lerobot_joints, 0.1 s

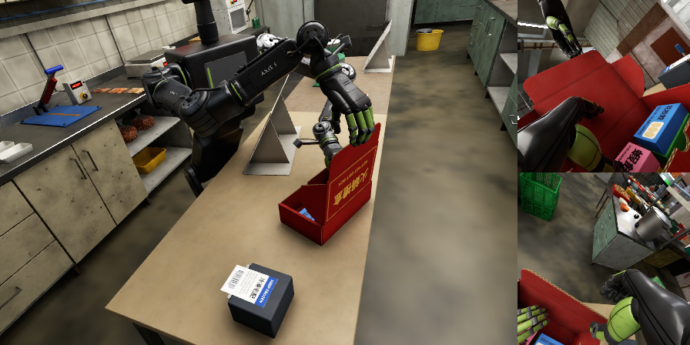R joints 88 7 -61 69 51 -95 47, 599 4 1113, -8 -1 -100, 99 8 -8, 49, tips 15 15 124, 21 79 125, 4 79 125, -12 79 121, -27 81 109. L joints 51 48 -91 109 -44 -37 109, 513 81 878, 59 -35 -73, -63 36 -68, 92, tips 17 3 124, 21 -103 125, 4 -106 125, -12 -106 122, -28 -102 103. Torso joints 438. Base. Camera 990 -510 1455, -70 44 -56, 61 78 -14
{"right_j1.pos": 87.9, "right_j2.pos": 6.7, "right_j3.pos": -61.3, "right_j4.pos": 69.3, "right_j5.pos": 51.2, "right_j6.pos": -94.8, "right_j7.pos": 47.5, "right_grip.pos": 51, "right_thumb_x.pos": 14.9, "right_thumb_y.pos": 15.2, "right_thumb_z.pos": 124.3, "right_index_x.pos": 20.9, "right_index_y.pos": 78.5, "right_index_z.pos": 125.5, "right_middle_x.pos": 3.8, "right_middle_y.pos": 78.9, "right_middle_z.pos": 125.3, "right_ring_x.pos": -12.3, "right_ring_y.pos": 79.1, "right_ring_z.pos": 121.2, "right_little_x.pos": -27.2, "right_little_y.pos": 81.4, "right_little_z.pos": 109.3, "left_j1.pos": 51.5, "left_j2.pos": 48.5, "left_j3.pos": -91.4, "left_j4.pos": 109.1, "left_j5.pos": -44.5, "left_j6.pos": -36.7, "left_j7.pos": 109.0, "left_grip.pos": 96, "left_thumb_x.pos": 17.1, "left_thumb_y.pos": 2.9, "left_thumb_z.pos": 123.9, "left_index_x.pos": 20.8, "left_index_y.pos": -103.3, "left_index_z.pos": 125.0, "left_middle_x.pos": 3.9, "left_middle_y.pos": -105.6, "left_middle_z.pos": 125.3, "left_ring_x.pos": -11.7, "left_ring_y.pos": -106.3, "left_ring_z.pos": 121.7, "left_little_x.pos": -27.9, "left_little_y.pos": -102.3, "left_little_z.pos": 103.4, "t1.pos": 438.1, "forward.pos": 0.0, "left.pos": 0.0, "turn_left.pos": 0.0}

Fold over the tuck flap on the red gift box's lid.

{"right_j1.pos": 86.8, "right_j2.pos": 7.4, "right_j3.pos": -61.6, "right_j4.pos": 71.1, "right_j5.pos": 50.4, "right_j6.pos": -94.2, "right_j7.pos": 48.3, "right_grip.pos": 41, "right_thumb_x.pos": 14.9, "right_thumb_y.pos": 20.2, "right_thumb_z.pos": 124.3, "right_index_x.pos": 20.9, "right_index_y.pos": 73.5, "right_index_z.pos": 125.5, "right_middle_x.pos": 3.7, "right_middle_y.pos": 73.9, "right_middle_z.pos": 125.3, "right_ring_x.pos": -12.3, "right_ring_y.pos": 74.1, "right_ring_z.pos": 121.2, "right_little_x.pos": -27.2, "right_little_y.pos": 77.4, "right_little_z.pos": 109.3, "left_j1.pos": 51.0, "left_j2.pos": 48.2, "left_j3.pos": -91.2, "left_j4.pos": 108.6, "left_j5.pos": -45.3, "left_j6.pos": -36.7, "left_j7.pos": 109.6, "left_grip.pos": 100, "left_thumb_x.pos": 18.2, "left_thumb_y.pos": 7.7, "left_thumb_z.pos": 123.3, "left_index_x.pos": 20.8, "left_index_y.pos": -105.2, "left_index_z.pos": 124.8, "left_middle_x.pos": 3.9, "left_middle_y.pos": -105.6, "left_middle_z.pos": 125.6, "left_ring_x.pos": -12.7, "left_ring_y.pos": -106.3, "left_ring_z.pos": 121.7, "left_little_x.pos": -28.1, "left_little_y.pos": -103.5, "left_little_z.pos": 102.4, "t1.pos": 438.0, "forward.pos": 0.1, "left.pos": 0.0, "turn_left.pos": 0.0}
